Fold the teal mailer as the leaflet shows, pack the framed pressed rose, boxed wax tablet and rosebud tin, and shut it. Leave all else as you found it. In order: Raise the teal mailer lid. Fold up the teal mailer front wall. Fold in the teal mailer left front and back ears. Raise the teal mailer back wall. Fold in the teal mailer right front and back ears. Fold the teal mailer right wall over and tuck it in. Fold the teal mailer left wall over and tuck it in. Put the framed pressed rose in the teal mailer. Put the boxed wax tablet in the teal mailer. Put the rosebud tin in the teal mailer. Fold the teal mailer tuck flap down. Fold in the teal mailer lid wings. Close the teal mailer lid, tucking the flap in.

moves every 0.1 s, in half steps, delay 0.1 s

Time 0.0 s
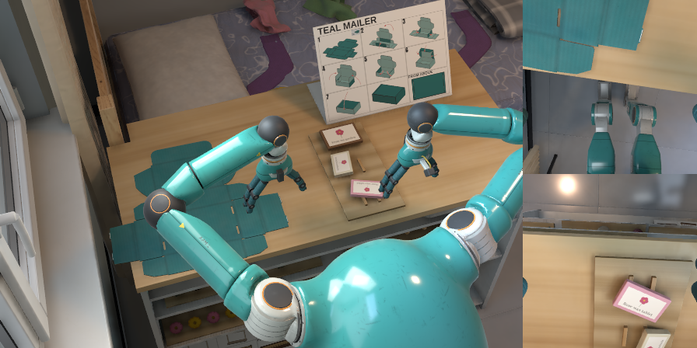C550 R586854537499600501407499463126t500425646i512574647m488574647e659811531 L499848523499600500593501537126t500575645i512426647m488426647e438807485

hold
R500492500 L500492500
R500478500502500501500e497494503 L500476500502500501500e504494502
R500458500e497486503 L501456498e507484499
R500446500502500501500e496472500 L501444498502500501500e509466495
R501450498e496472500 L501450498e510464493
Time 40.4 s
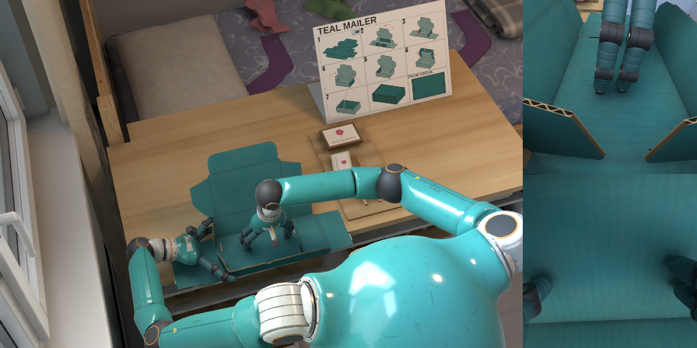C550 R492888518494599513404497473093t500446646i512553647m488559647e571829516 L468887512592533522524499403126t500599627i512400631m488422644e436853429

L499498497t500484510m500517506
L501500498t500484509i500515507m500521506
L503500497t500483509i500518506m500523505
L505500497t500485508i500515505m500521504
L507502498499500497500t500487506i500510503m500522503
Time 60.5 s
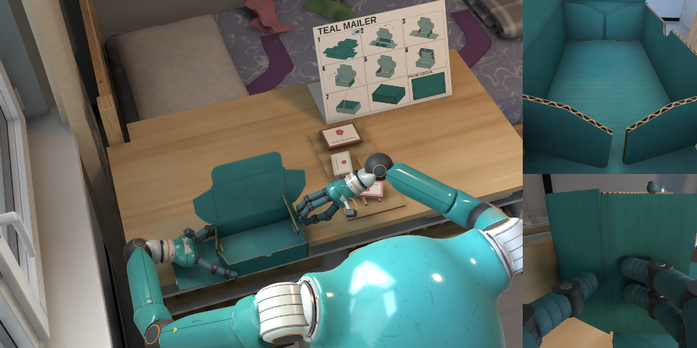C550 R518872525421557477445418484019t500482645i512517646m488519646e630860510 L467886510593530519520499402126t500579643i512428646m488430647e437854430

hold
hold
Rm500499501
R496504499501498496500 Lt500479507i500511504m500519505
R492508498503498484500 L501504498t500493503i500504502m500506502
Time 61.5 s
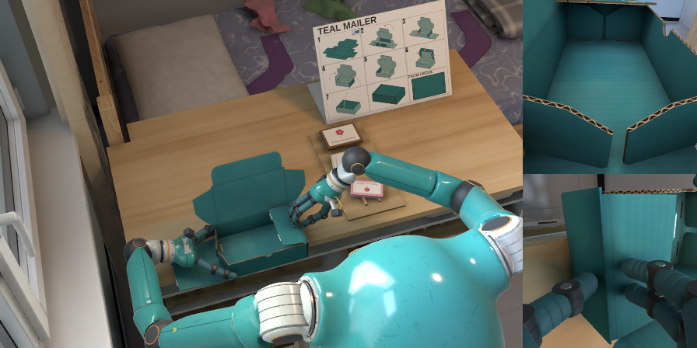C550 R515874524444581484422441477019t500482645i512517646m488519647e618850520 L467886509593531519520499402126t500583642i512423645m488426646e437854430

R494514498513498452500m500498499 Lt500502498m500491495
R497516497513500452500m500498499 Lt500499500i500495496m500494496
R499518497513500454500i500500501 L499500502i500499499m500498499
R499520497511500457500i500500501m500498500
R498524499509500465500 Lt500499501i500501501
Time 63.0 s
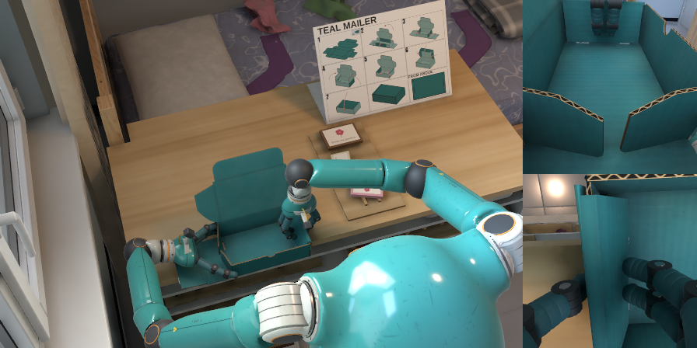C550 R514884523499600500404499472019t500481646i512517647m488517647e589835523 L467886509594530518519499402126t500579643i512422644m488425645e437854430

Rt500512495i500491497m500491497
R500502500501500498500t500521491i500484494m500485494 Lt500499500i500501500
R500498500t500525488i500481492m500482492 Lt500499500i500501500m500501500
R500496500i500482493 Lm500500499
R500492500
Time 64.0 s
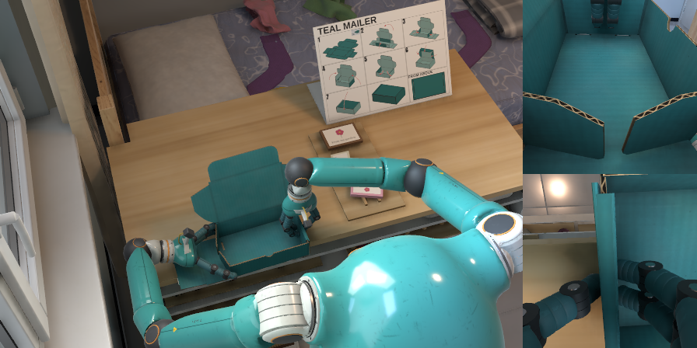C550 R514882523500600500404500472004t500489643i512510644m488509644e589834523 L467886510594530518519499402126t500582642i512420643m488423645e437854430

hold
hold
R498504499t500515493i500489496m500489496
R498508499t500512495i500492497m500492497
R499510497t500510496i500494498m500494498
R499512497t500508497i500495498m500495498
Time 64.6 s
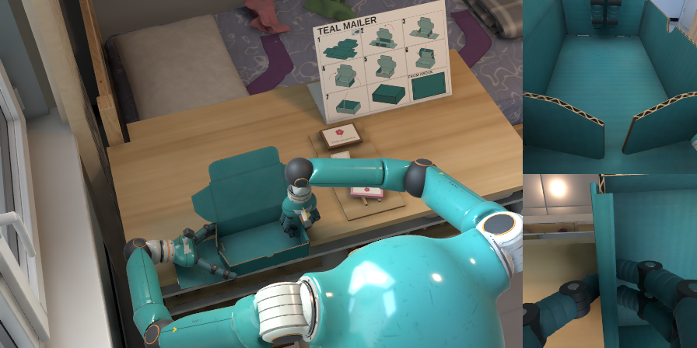C550 R514883523500600500404500472004t500488643i512510645m488509644e589834523 L467886510594530518519499402126t500582642i512420643m488423645e437854430

R498512499t500507498i500496499m500496499
R498510499t500506498i500497499m500497499
R498508499i500498500
Rt500506498m500498500
Rt500505498
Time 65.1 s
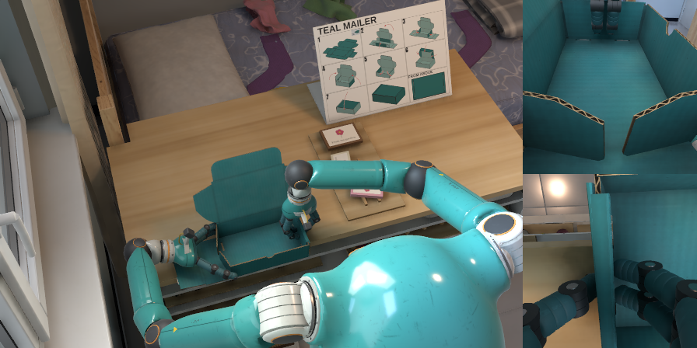C550 R514885523500600500404500472005t500487644i512510645m488510645e589835523 L467886509594530518519499402126t500582642i512420643m488423645e437854430

Ri500498499
Rm500498499
Rt500504498i500499499m500499499
R500498500t500502500i500499500m500499500
R501490503t500499500i500501500m500501500
R501478503t500498500i500502500m500502500
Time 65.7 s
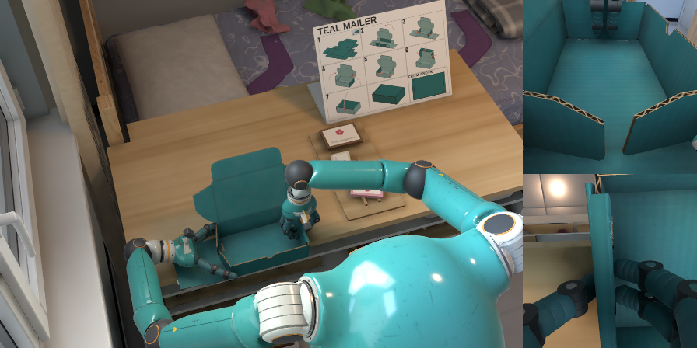C550 R514885523500600500404500472007t500486644i512510645m488510645e589835523 L467886509594530518519499402126t500582642i512420643m488423645e437854430

R502468501t500498500i500503500m500503500
R502474501t500497500i500504500m500504500
Ri500504500m500504500
R500500500t500498500i500505500m500505500
Rt500498501i500505501m500505501
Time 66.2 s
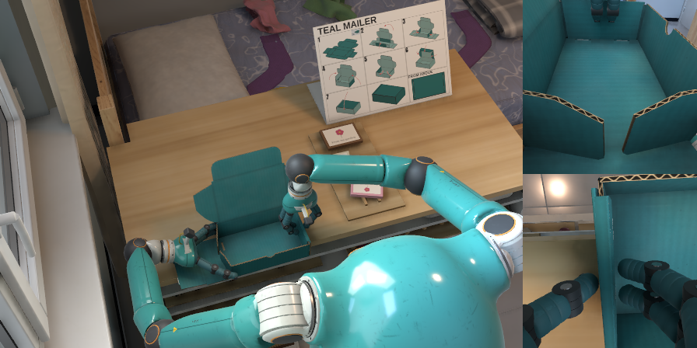C550 R514880524499600500404499472016t500482644i512515645m488515645e589833524 L468886510594530518519499402126t500581642i512420643m488423645e437854430

R500500500t500498501
R500480500t500498501e502482507
R502456501e503456518
R508450502t500499500e508454520
R513462504t500499500e513462517
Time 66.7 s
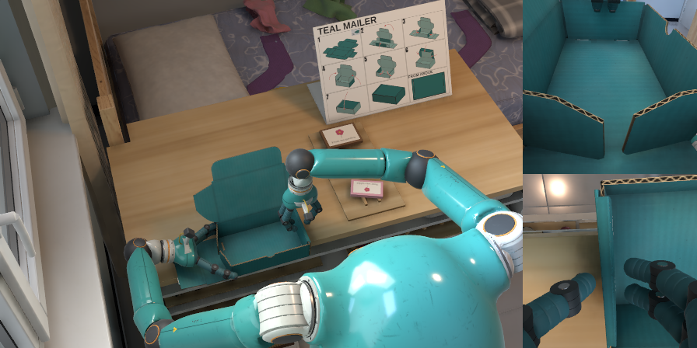C550 R515874524499600500404499471022t500480645i512519646m488519646e589829526 L468886510594530518519499402126t500581642i512420643m488423645e437854430

R517482505e519474514
R519498506e522482511
R513512504e517498505
R504516501e506506500
R502518501e503508499
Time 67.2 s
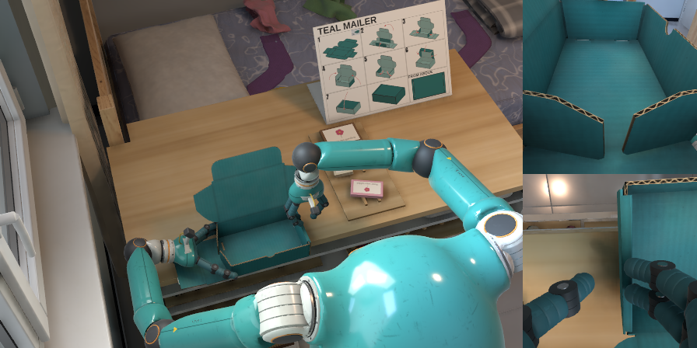C550 R518872525499600500404499471023t500479645i512519646m488519646e593822529 L468886510594530518519499402126t500581642i512420643m488423645e437854430

R500512500500500500500i500501501m500501501
R500502500i500502501m500502501
R496492499i500503502m500503502
R487492496
R477500493
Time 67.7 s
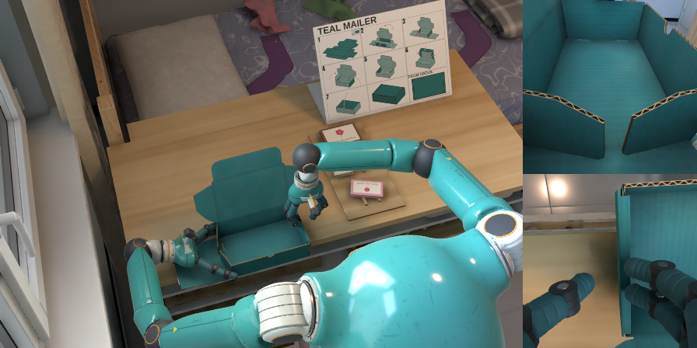C550 R518871524499600500404499472023t500479645i512520647m488520647e593823529 L468886510594530518519499402126t500581642i512420643m488423645e437854430

R481524494
R490546499i500499499m500500499
R498540499
hold
R500502500
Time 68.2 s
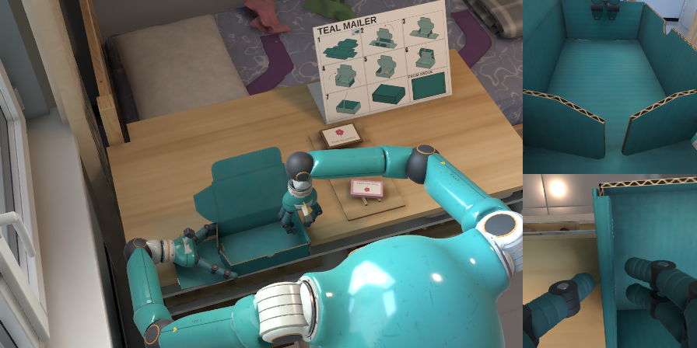C550 R514878524499600500404499472024t500479645i512519646m488520646e589826527 L468886510594530518519499402126t500581642i512420643m488423645e437854430

hold
R500502500t500502500i500498500m500498500
R502508501t500505500i500496500m500496500 Lt500499500i500501500
R504516501i500496500m500496500 Lt500501500i500499500m500499500
R503518503t500505500i500496500m500496500 Lt500502499i500498499m500498499
R501516503t500505500i500496500m500496500 Lt500504498i500496498m500497498
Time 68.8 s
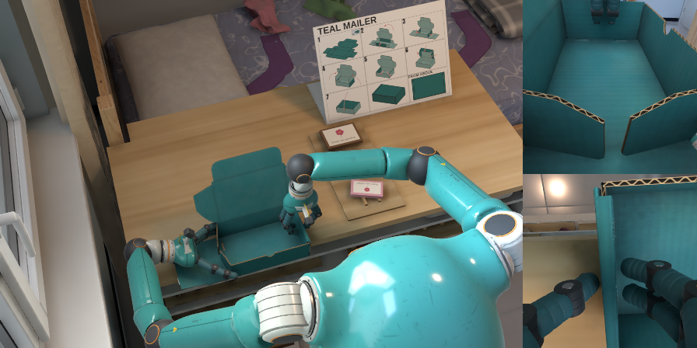C550 R515880524499600500404499472016t500484645i512516646m488517646e590827527 L468886510594530518519499402126t500582642i512419643m488422645e437854430

R500512500t500505500i500496500m500496500 L500498500t500504497i500496497m500495497
R500508500t500505500i500496500m500496500 L500494500t500507495i500494495m500491494
R511504504t500503500i500495500m500496500 L506492502t500505496i500496497m500493495
R529502507t500502499i500499500m500499500 L512494502t500502498
R547502511t500511495i500492497m500492497 L518496504
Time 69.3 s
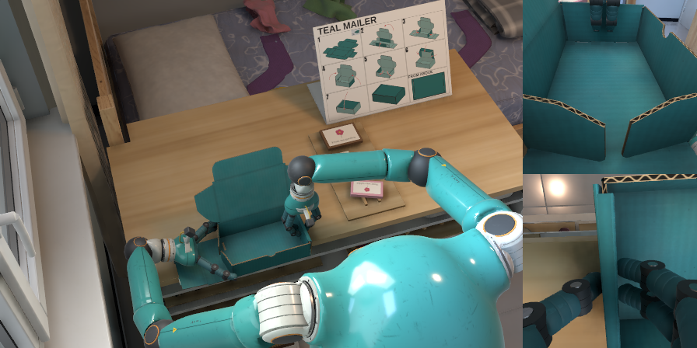C550 R516882524499600500404499471007t500488646i512512647m488513647e591828526 L468885510594530518519500402126t500588637i512413639m488414639e436853430

R558502514t500519490i500485493m500486494 L520496504
R564502516t500523487i500482491m500482491 L522496505
R566502517500502500500 L522496505
R564500516i500482492m500482492 L522496505
R562500516 L520496504
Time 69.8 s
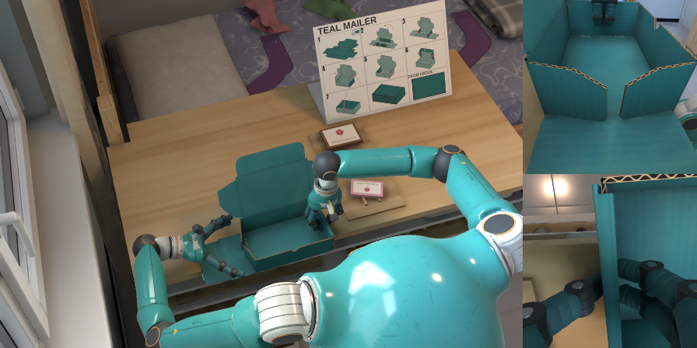C550 R532883528499600500404499472004t500491645i512511646m488512646e606829530 L474884511594530518519499402126t500588637i512413638m488413638e437855429

R551500512 L516498503
R539500508499502497500 L514498502
R523500505 L510498503
hold
L500500500
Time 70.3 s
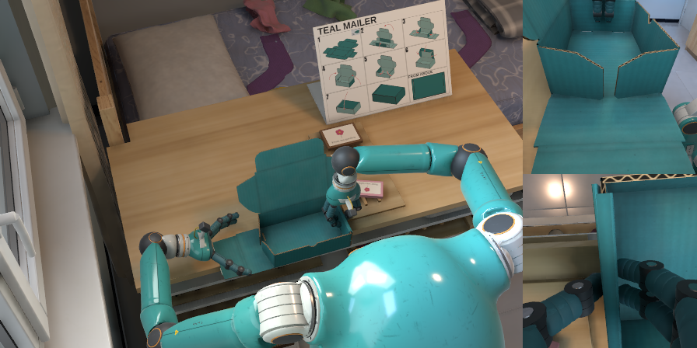C550 R543883531499600500404499473004t500491645i512511646m488512646e618829530 L477883512594530518519499402126t500588637i512413638m488413638e438855429

hold
Rt500518490i500484493m500485493 L499500497502500501500t500498501i500503502m500503502
Rt500508497i500493498m500493498 L499494485511496504500t500490507i500511507m500511507
Rt500499500i500501500m500501500 L496488465521494507500t500489507i500512508m500512508
Rt500498500i500502500m500502500 L495486450529494509500t500489506i500512506m500512506
Rt500498500i500503500m500503500 L494488448532496510500t500490503i500513503m500513503
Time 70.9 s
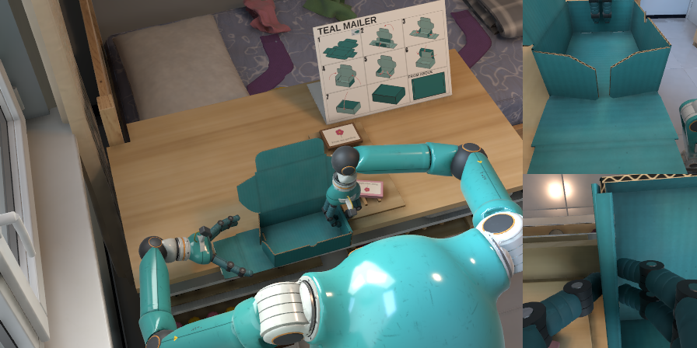C550 R543883531499600500404499473006t500489645i512512646m488512646e618829530 L477882508592531523522508403126t500581642i512420644m488420644e437855422

R500502500501498496500t500497500i500504500m500504500 L491494451532498510500t500492501i500513501m500513501e502494429
R499502502504498493500t500488500i500510500m500510500 L487500456532502510500i500512500m500512500
R499502502505500491500t500480500i500517500m500518500 L484504457534504513500t500497500i500511500m500511500
R499502502504500489500t500475500i500524500m500524500 L485508455534504513500t500493500i500512500m500511500
R499500502504498489500t500481500i500518500m500518500 L484506457534504513500t500490500i500512500m500512500
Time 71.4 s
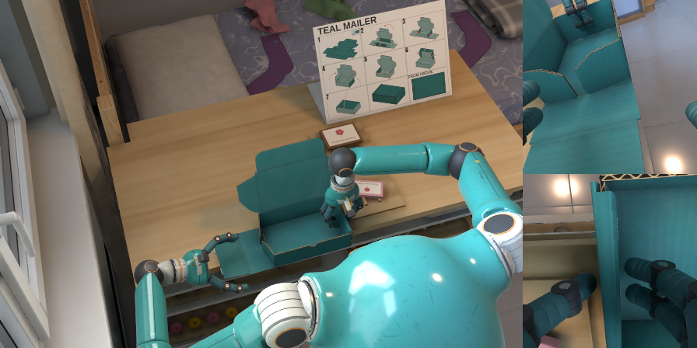C550 R543883531504600502404504473028t500477645i512522647m488523646e615828530 L474881496589532533520539410112t500569645i512440647m488440647e438855404

R499502502506498489500m500510500 L482508458534504513500t500490500i500512500m500511500
R502502501505498491500 L484510464536504513500t500490500i500512500m500512500
R500502500502498492500i500502500 L485512468536506513500t500491500i500512500m500512500
R500508500502500494500 L489512475534508513500t500491500i500512500m500512500
R500518500 L495514484531506514500t500491500i500512500m500512500
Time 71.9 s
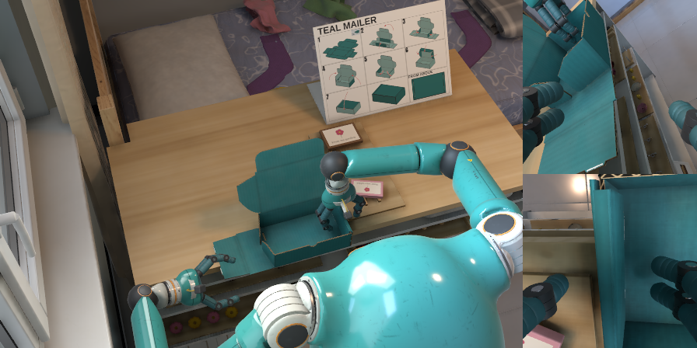C550 R543883531513599505405514471064t500459645i512540647m488540647e610827531 L470883485586531540510568427080t500554646i512458647m488458647e444857392

R500522500 L500522487533506515500t500490500i500512500m500512500
R500520500 L501530492537508516500t500490500i500512500m500512500
R500512500 L502544494538510518500t500490500i500512500m500512500
R502512501 L504554495540510519500t500488500i500507500m500511500
Ri500502501m500502501 L503558497540510519500t500488500i500506500m500506500
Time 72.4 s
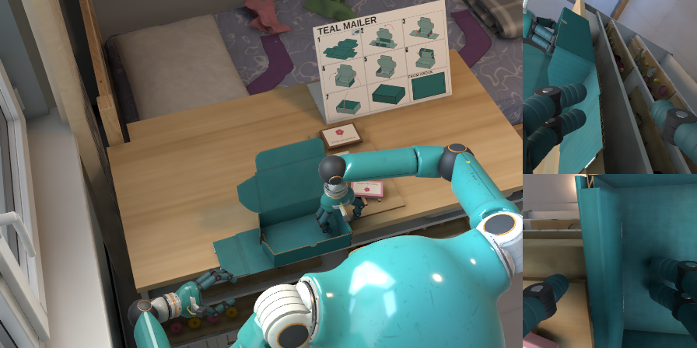C550 R543887531513599506405514472063t500458645i512539646m488539646e610829530 L469890482585529544494588453047t500540646i512476647m488475647e450863390

Ri500503501m500503501 L503558499538508518500t500488500i500504500m500504500
L503554499532506517500t500487500
Ri500504501m500504501 L503544499525506512500t500498499i500503499m500503499
L499530504515504507500t500492497i500508497m500508497
L496518511505502504500t500498500i500501500m500501500
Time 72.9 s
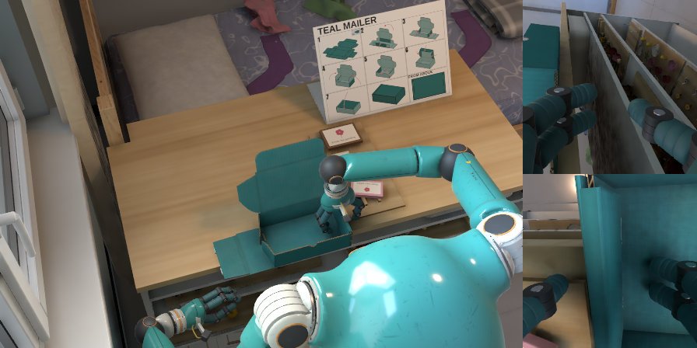C550 R543887532512599506405513472063t500458645i512539646m488539646e610829530 L470904481584526547478596485024t500523646i512482647m488483647e458870393

Ri500505502m500505501 L493510523t500491498i500504499m500504499
L490506532t500487496i500508497m500508497
Ri500505502m500505501 L488504536t500501501i500497501m500497501
Ri500505501m500505501 L488502536t500504503m500494502
Ri500506501m500505501 L490500532t500506503
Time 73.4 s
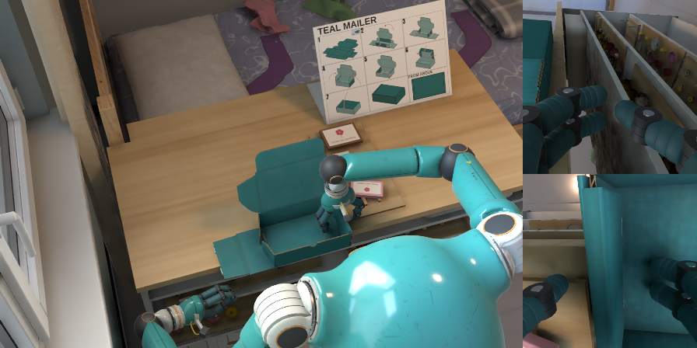C550 R543887532512599505405513472064t500458645i512539646m488540647e610829530 L468908487585527546477596487006t500513642i512490644m488490644e457871400

L490498530
L494500519
Ri500507501m500506500 L498500508
R502512501
hold
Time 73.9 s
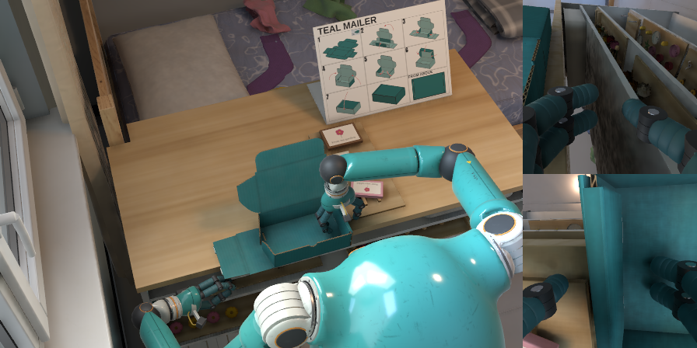C550 R543887532512599506405513472064t500458645i512540646m488540647e610829530 L466908493584527546476596487019t500518645i512483647m488483647e455871406

Rm500506501 L499498502
R500518500 L497484501e492494491
R500524500i500507501m500505501 L496466501e488490484
R502526501 L497444501508502502500e487488481
Ri500509502 L499428504515504507500
Rm500507501 L506420508518506510500
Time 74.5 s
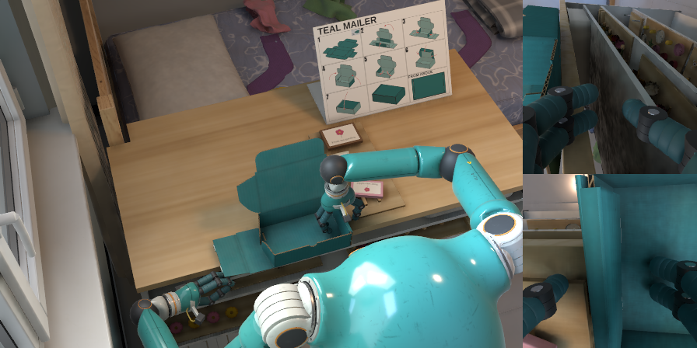C550 R542887532511599506405512471063t500458645i512538646m488539646e611829530 L466901493584527547476596489019t500518646i512483647m488483647e453870403

Ri500510502 L515420511520506511500
Ri500511502m500508501 L526426517520514511500m500499500
L533434523518526510500m500498500
Ri500512502m500509501 L537446535505530510500
L538458546493528510500
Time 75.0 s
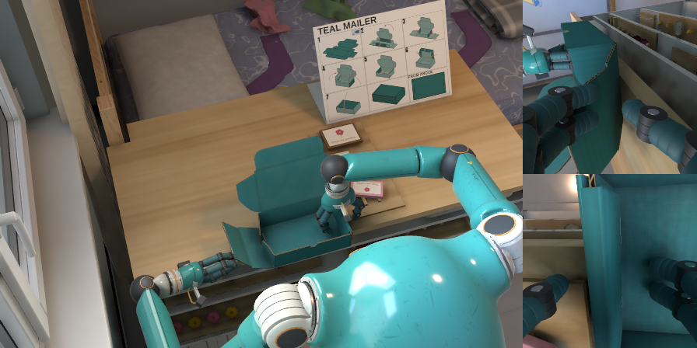C550 R542887532511599505405512471063t500458645i512538646m488539646e611829530 L471881496587528541466594509018t500518646i512483647m488484646e449867404

Ri500513502 L536470551482516509500m500498500
Rm500509501 L534478553476504509500m500498501
Ri500514502m500510502 L535484549476496509500
L534490544478492510500m500497501
Ri500514502 L531496533480492508500
